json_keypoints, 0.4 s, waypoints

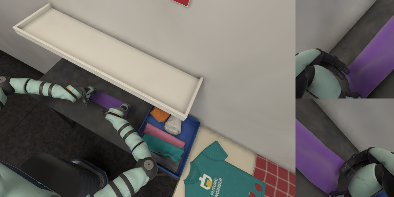R 581 -119 851, 0 0 -100, 100 -1 0, 36, tips 12 15 105, 18 63 105, 3 64 105. L 575 109 851, 0 0 -100, -100 0 0, 36, tips 12 -15 105, 18 -64 105, 3 -63 105. Base. Camera 274 -325 1776, 45 11 -89, 45 -88 12
{"right": {"points": [580.5, -119.2, 970.7, 553.0, -119.3, 850.7, 608.8, -119.6, 850.8], "thumb": [12.1, 15.2, 104.8], "index": [18.1, 63.4, 105.5], "middle": [3.5, 63.7, 105.2]}, "left": {"points": [574.6, 109.7, 971.3, 547.0, 109.3, 851.3, 603.0, 109.3, 851.4], "thumb": [12.4, -15.0, 104.6], "index": [17.8, -63.9, 105.4], "middle": [3.5, -63.3, 105.5]}, "base": [0.0, 0.0, 0.000]}

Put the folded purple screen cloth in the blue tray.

{"right": {"points": [575.2, -117.3, 956.8, 550.6, -117.0, 835.6, 610.3, -117.4, 838.2], "thumb": [12.7, 13.6, 104.8], "index": [18.1, 64.9, 105.5], "middle": [3.5, 65.3, 105.2]}, "left": {"points": [567.6, 106.9, 957.5, 543.0, 106.8, 836.3, 602.8, 106.9, 838.9], "thumb": [12.4, -13.5, 104.6], "index": [17.8, -65.9, 105.4], "middle": [3.5, -65.4, 105.5]}}
